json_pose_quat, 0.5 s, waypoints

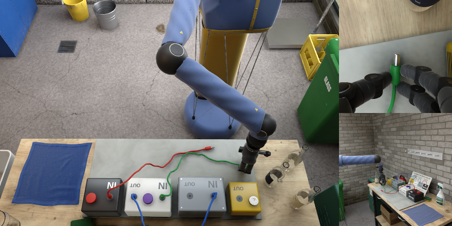R 852 -41 54, 6 -1 -100, 96 -27 6, 8, tips 0 -17 176, 15 16 178, -15 12 178. Base. Camera 1317 -384 1283, -53 -1 -85, 2 100 -2
{"arm": {"position": [0.852, -0.041, 0.054], "rotation": [0.021, 0.795, 0.605, 0.023], "gripper": 0.008, "thumb": [0.000, -0.017, 0.176], "index": [0.015, 0.016, 0.178], "middle": [-0.015, 0.012, 0.178]}, "base": [0.000, 0.000, 0.000]}

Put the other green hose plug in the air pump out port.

{"arm": {"position": [0.839, -0.054, 0.082], "rotation": [0.042, 0.695, 0.715, 0.066], "gripper": 0.000, "thumb": [0.000, 0.008, 0.164], "index": [0.015, -0.003, 0.170], "middle": [-0.015, -0.008, 0.169]}}
